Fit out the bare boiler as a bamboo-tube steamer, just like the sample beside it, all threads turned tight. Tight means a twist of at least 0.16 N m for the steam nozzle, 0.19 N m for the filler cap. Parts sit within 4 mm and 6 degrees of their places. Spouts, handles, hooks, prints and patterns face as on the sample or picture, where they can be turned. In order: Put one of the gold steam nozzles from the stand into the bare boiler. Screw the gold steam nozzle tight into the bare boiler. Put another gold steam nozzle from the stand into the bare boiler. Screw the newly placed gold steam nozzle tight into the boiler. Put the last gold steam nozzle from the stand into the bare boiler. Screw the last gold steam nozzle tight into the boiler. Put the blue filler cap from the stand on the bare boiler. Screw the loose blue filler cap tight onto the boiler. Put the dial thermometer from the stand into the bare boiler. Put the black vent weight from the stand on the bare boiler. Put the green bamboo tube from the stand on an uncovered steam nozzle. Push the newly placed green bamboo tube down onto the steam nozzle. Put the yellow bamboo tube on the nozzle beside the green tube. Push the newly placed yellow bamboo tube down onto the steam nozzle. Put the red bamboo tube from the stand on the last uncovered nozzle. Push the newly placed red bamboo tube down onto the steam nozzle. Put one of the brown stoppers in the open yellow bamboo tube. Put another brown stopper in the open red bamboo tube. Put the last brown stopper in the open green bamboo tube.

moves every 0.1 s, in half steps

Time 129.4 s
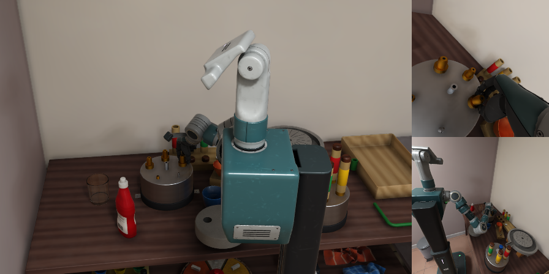C531 R484768652501600499465501594005t505538621i525563625m506552622r490543556l478542551e562732585

Rt509489502i500506500m500517503r500498506l501498507
Rt508482503i500510500m501521503l501498505
R488498493t510481503i500511500m501520502l500499503
Rt512486501i499507500m500509500r500500502l500500502
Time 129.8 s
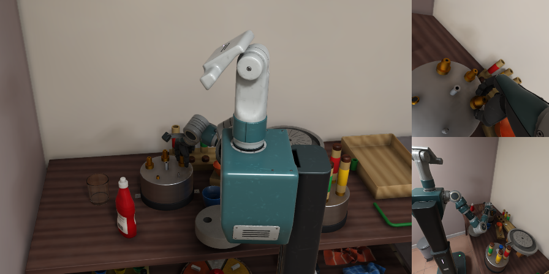C531 R482767651500600499465501594036t512522624i525573625m506573625r490540562l479540557e561733585

Rt505495500i499502500m500502500r500500502
Rt501500500r500500502l500500502
Rt498503500r500500502
Rr500500502
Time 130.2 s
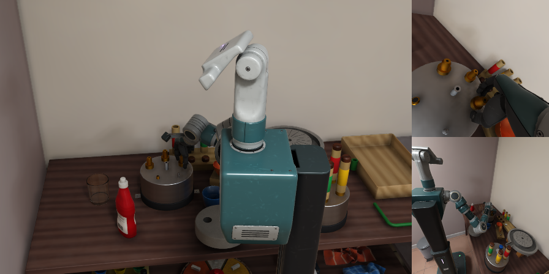C531 R482767651501600499465501594043t516517624i524575625m506575625r490540564l478540559e561733586

Rr500500502l501499501
R500492498
R500474498
R500454498
